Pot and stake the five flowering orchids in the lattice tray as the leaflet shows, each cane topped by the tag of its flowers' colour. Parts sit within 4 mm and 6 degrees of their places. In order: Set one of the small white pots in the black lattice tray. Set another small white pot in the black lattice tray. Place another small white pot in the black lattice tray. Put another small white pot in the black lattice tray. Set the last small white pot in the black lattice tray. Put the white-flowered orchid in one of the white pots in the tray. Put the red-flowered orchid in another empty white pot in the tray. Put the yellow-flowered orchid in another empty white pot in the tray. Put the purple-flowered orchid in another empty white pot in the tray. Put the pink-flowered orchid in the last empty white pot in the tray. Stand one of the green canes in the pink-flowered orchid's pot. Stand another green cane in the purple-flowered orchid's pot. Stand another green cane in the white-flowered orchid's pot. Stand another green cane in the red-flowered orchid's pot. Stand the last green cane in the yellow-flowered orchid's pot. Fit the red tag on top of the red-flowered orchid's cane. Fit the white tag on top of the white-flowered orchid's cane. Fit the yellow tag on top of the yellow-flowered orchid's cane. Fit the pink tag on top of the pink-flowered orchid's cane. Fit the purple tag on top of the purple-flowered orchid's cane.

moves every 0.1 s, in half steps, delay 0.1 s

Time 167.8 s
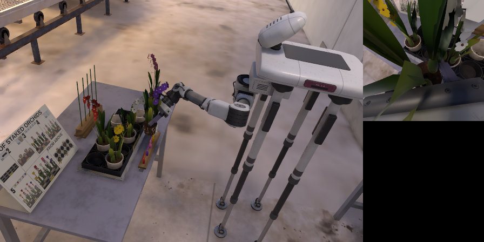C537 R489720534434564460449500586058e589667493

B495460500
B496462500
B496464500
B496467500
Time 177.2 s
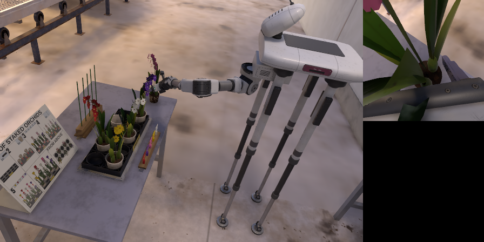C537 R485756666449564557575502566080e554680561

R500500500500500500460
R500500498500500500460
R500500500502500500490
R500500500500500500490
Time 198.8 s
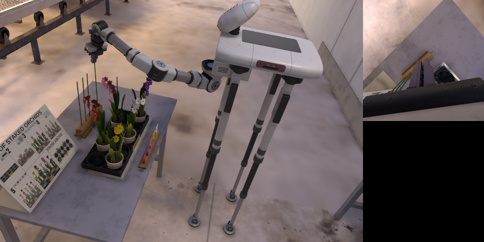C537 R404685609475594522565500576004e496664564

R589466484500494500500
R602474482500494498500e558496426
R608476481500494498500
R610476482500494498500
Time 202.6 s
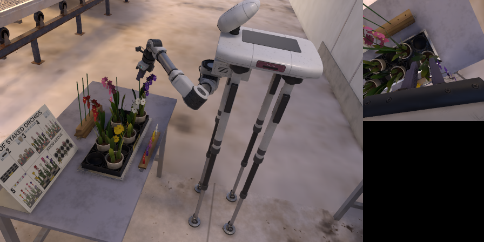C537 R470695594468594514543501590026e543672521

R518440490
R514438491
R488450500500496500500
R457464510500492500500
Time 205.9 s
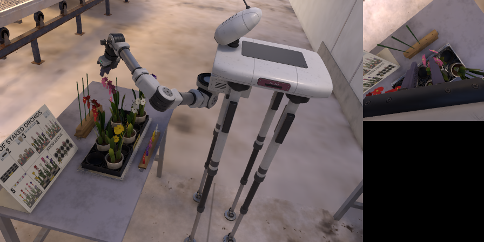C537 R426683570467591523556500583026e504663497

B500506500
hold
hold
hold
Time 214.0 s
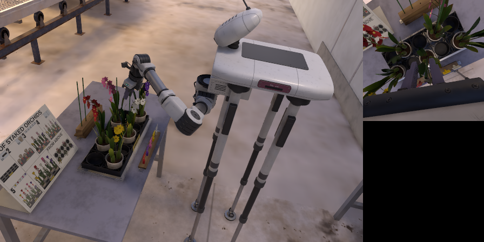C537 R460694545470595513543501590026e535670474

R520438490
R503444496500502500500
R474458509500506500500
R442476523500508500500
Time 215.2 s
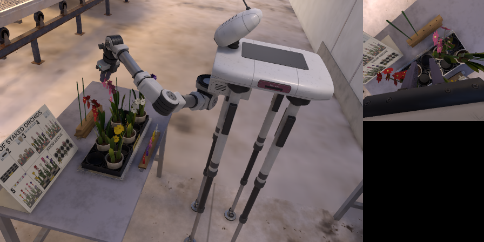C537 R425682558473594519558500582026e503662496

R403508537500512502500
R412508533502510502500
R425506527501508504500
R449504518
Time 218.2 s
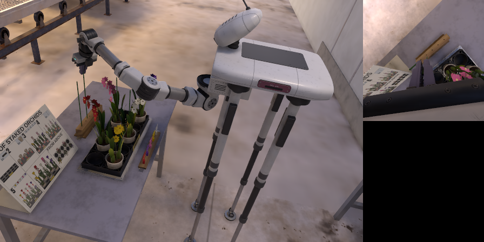C537 R402681566473594521562500578004e490662514

R570470439500488498500e553488431
R577474434500486500500
R579476433500482500500
R578474430500480498500
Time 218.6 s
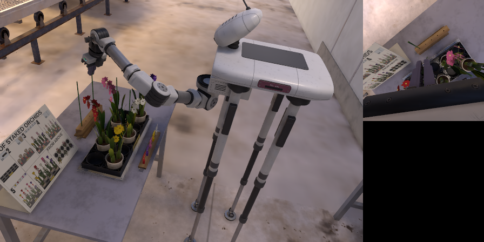C537 R417675553470594518553501585004e503660498

R572470427500478498500
R567468424500474498500
R554468417500468498500
R536472414500464498500
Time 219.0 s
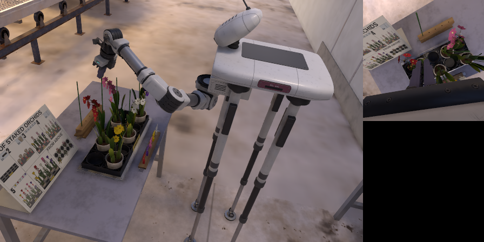C537 R431668537468594512536500593004e517656488

R506486424498468498500
R482502439498476500500
R479508465500486500500
hold
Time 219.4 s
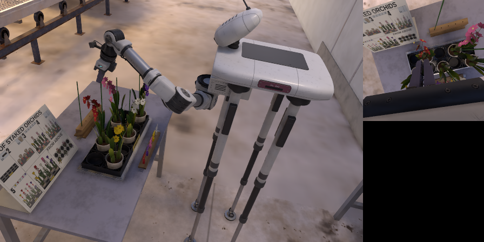C537 R430667525467594507519500598004e521655486

hold
hold
hold
R502528500498500500500
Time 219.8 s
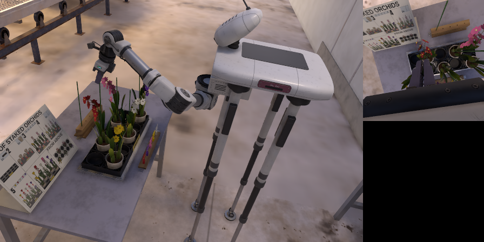C537 R430667524467594507519500598004e521655486

R504556501498500498500
R504574499
R502578498500500498500
R502576500
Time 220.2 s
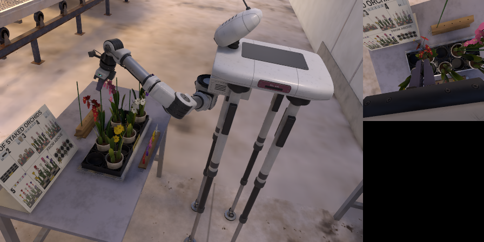C537 R431681524468595506519501598004e523661482

R502568500
R500558500
R500546500e500530490
R500532500
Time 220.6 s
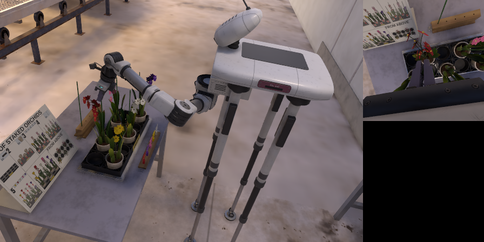C537 R431692524468595506519501598004e524666480

R500522500
hold
hold
R500502500
hold
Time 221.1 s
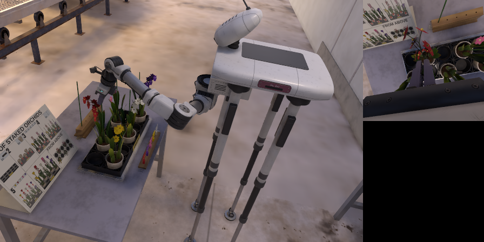C537 R431696524468595505519501598004e524670479

R500502500500500500522
hold
hold
hold
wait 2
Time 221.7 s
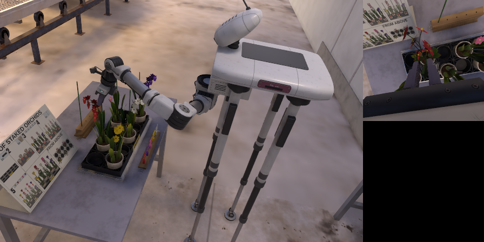C537 R431696524468595505519501598026e524670479

R502494500
R509474498
R515450495
R521434496
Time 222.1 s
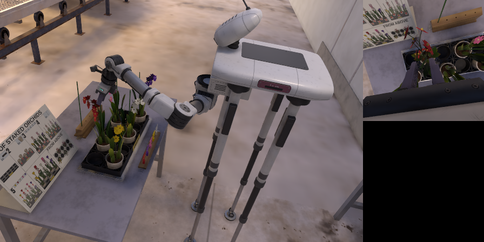C537 R432691524468595505519501598026e525667479

R516434501
R489452522
R458474544
R436494562
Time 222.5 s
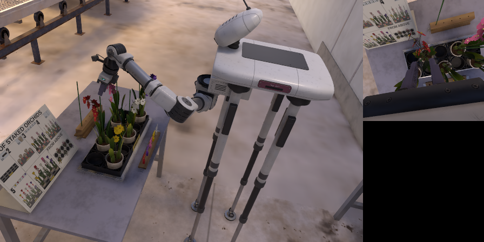C537 R431681528468595506519500598026e521661484

R424504572500500502500
R417508575
R417508575
R417508575
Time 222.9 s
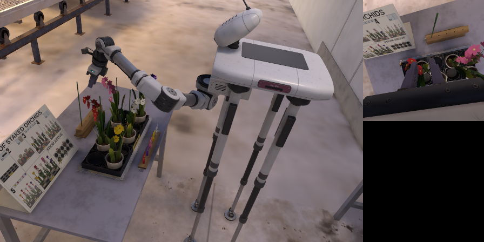C537 R414682543468595506519500598026e505659496

R420508571
R430508561
R445506550
R468504528499500504500
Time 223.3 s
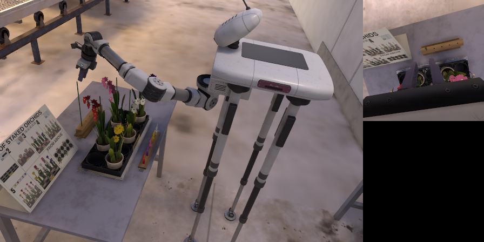C537 R401683555468595506519500598026e494659508

R488500510
hold
hold
R492526500
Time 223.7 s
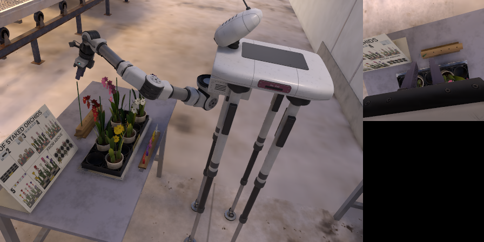C537 R398683558467594505519501598026e492659513

R483552503
R477566503
R476564505
R483552505502500500500
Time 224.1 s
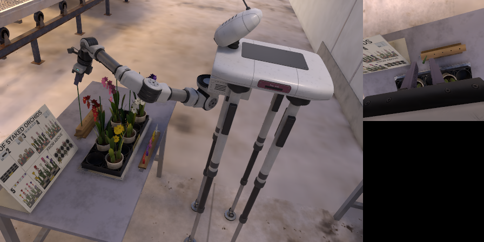C537 R394695558467594505519501598026e489665512

R487538501502500500474
R492522500
R496512501
hold
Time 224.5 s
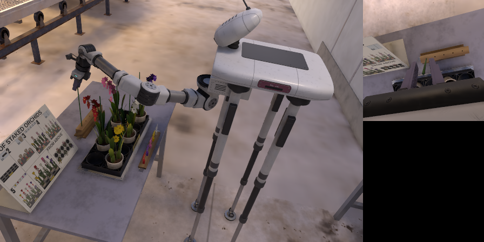C537 R392701559467594506519500598024e488668512

hold
hold
hold
hold
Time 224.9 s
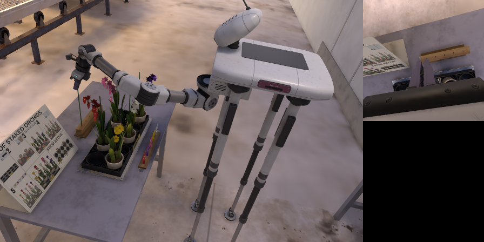C537 R392701559466594505519501598004e488668512

hold
hold
R500474500
R500448500
R500432502
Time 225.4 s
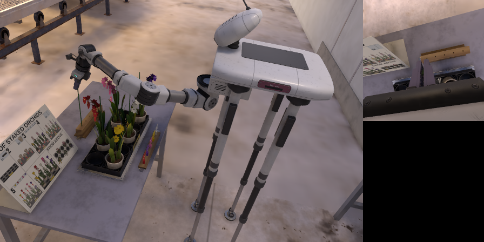C537 R392698558466594506519501598004e488665514

R504432503
R517436495
R533444486
R554456474500498498500
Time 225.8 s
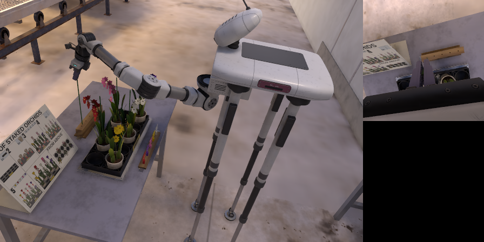C537 R393685559467594506519500598004e489660516

R574464468500498498500
R587472463500498500500e557490430
R596476461500498500500
R598480459500498498500
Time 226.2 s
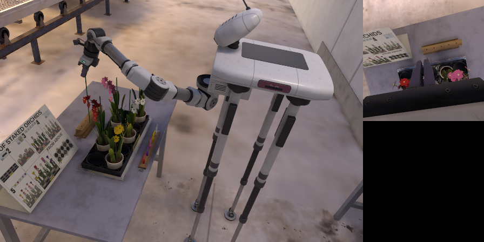C537 R410677552466594506517500598004e502656501

R597482457
R597484455500504498500
R596486450500510498500
R587492444500522498500
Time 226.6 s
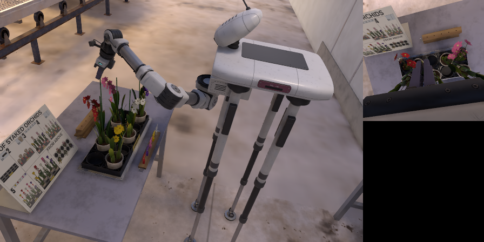C537 R430673542466594506519500598004e518656488

R573498442500534498500
R545506450500538498500
R520510463500536498500
R506508481498522498500
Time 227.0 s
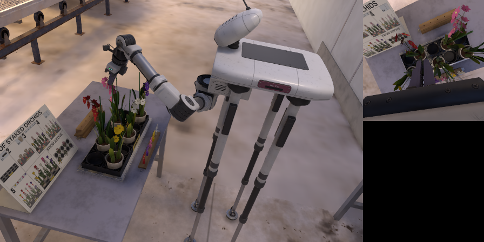C537 R443672533468594513537500593004e527661481

hold
R500500500500502500500
hold
hold
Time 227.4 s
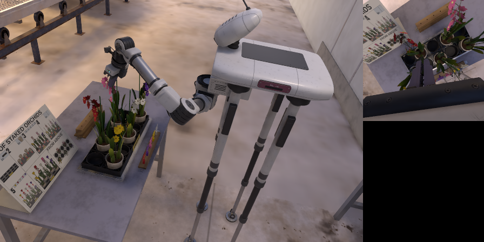C537 R444673530470594516547500588004e527664480

B499500500
B493502500
B482505500
B468509500
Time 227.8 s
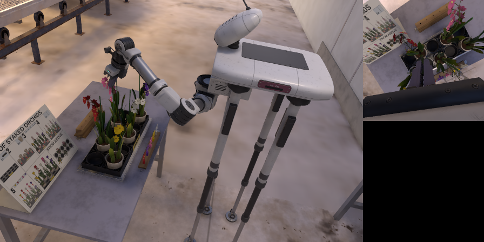C537 R445674530471594516547500588004e530664478

B456513500
B447516500
B441517500
B439517500
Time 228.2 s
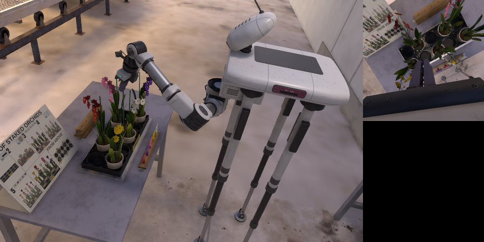C537 R463673520470594516547500588004e549664468

B440517500
B444516500
B452514500
B462512500
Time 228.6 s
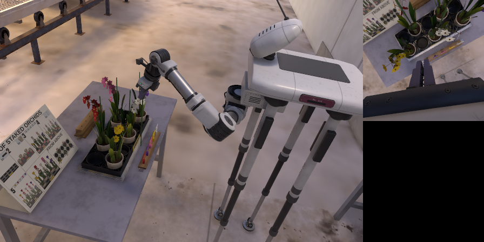C537 R486673508470594516547500588004e571664457

B474508500
B487504500
hold
hold
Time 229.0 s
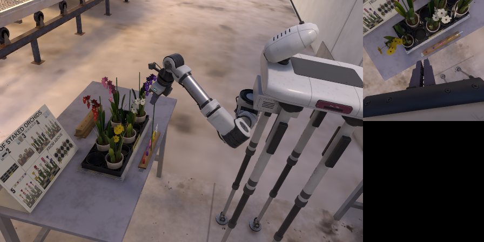C537 R495673504470594516547500588004e578664453

hold
hold
hold
hold
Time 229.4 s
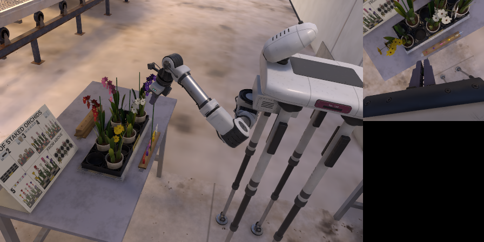C537 R494673504470594516547500588004e578664453

hold
R500482518500496500500
R495464536500494500500
R466458536498494502500
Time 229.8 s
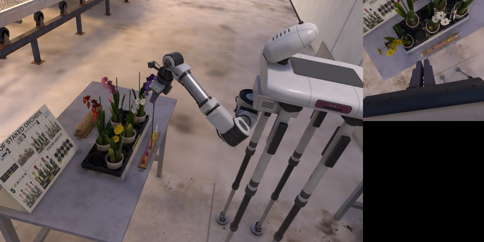C537 R494669508470594515545500589004e576661456

R435464519500494500500
R413478496500496500500
R404492478
R403502466
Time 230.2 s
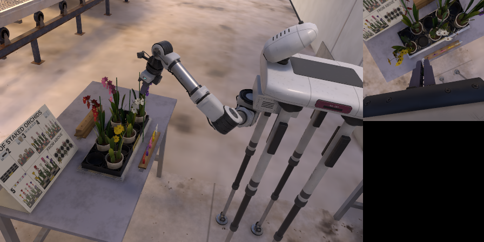C537 R478664508470594514543500591004e565656465

R404506460
R405510458
R408510459500502502500
R422510463
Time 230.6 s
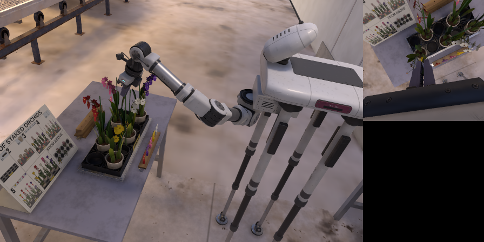C537 R461666501471594515543499590004e556656472

R441508471
R467504483
R488502491
hold
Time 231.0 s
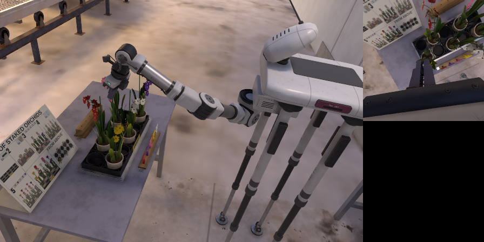C537 R451667496470594515544499590004e547656482

hold
R500528500
R502556500
R504576501
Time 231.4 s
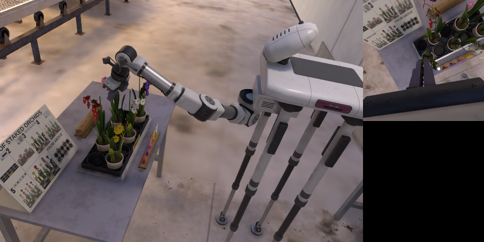C537 R451671496470594515543500590004e547657481

R504578501
R502576500
R500570500
R500560500
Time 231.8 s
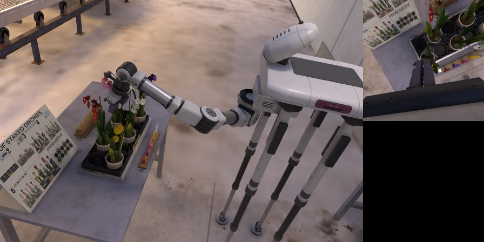C537 R451687496470594515543500590004e550666472

R500548500
R502532500
R502522500
hold
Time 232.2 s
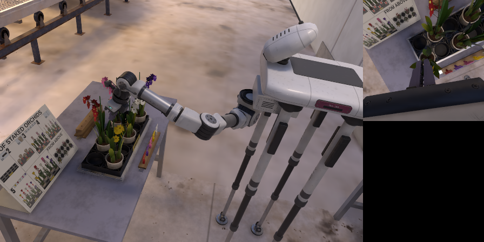C537 R451696496470594515543500590004e552671469

hold
R498502500500500500500
hold
R500502500500500500522
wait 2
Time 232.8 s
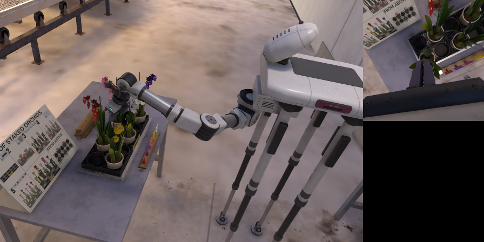C537 R451696496470594515543500590004e552672468

hold
hold
hold
R500496500
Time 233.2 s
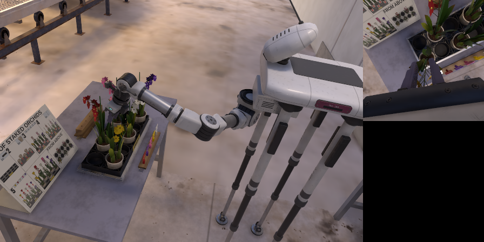C537 R451697496470594515543500590026e552672468

R507476495
R516452493
R522436490
R526438491500498502500
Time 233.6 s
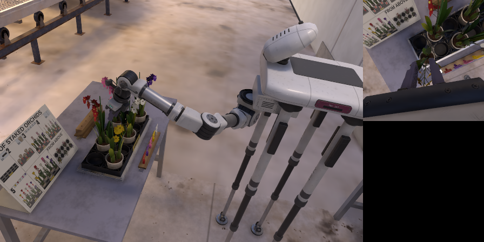C537 R453690495470594515543500590026e553668468

R543462499501494504500
R559490510503488507526
R572524517505482507500
R577550524504480509500e572536439
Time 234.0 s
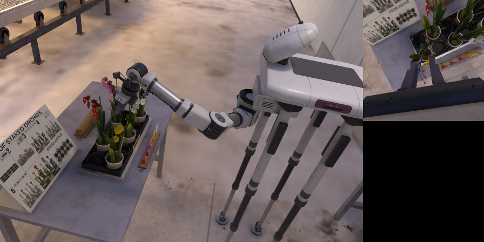C537 R463684496465593513538501593026e564667460

R571572523503482505500
R561586519502484502500
R550596514500488498500
R545600511501490496500
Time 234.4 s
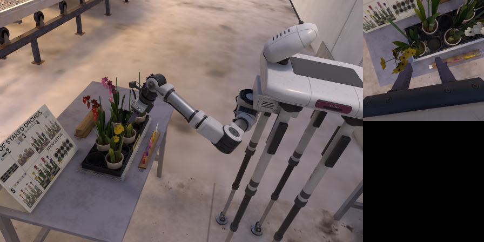C537 R477699500459591509525501597052e576676451

R541600510501492496500
R539600510499492496500
R538600512498494498500
R536600512500496500500
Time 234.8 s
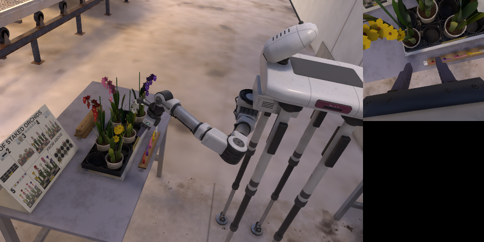C537 R484718501461592507520501598052e580682448

R536600512
R534598513502500502500
R528584512
R522564511501502504500e524546493
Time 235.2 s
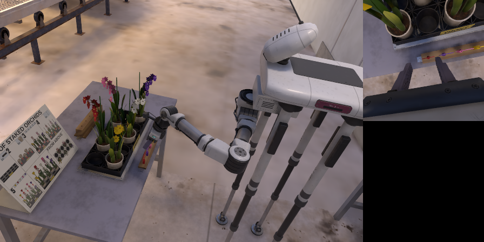C537 R491739504460591506518501598052e586692445

R513536505
hold
R500500500
hold
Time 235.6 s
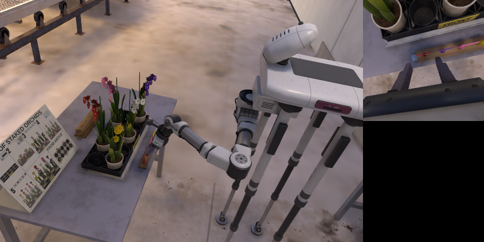C537 R494748505458591507518501598052e589698444

R498504500
R489522502
R481542504
R474556505
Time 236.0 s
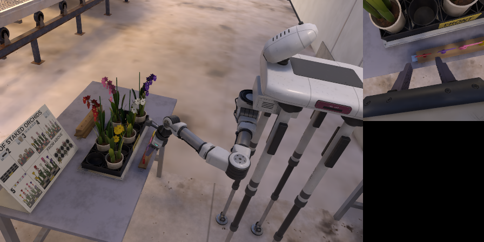C537 R493751505458591506518501598052e588699445

R474558505
R479548504
R483534503500500500493
R491518502
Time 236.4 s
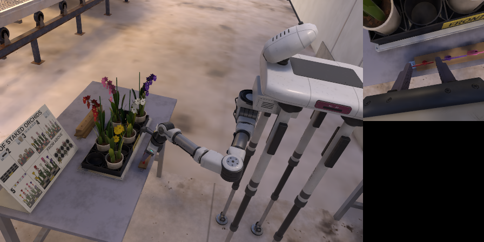C537 R488763506459591507519501598052e583706447

R496510501
hold
R500500500500500500493
R500500500500500500493
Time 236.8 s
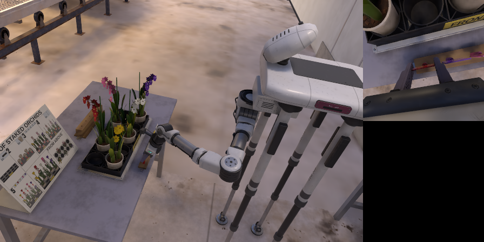C537 R487764507459591506519501598044e583706447

hold
R500500500
R500500500500500500493
R500500500500500500504
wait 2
R500476500
R500454500
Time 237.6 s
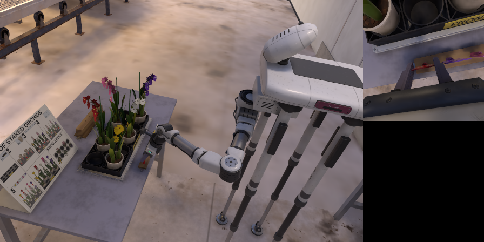C537 R487762507459591507518501598043e583706447

R496442501500498500500
R489440502500496500500
R479434504500492500500
R471428504500488500500
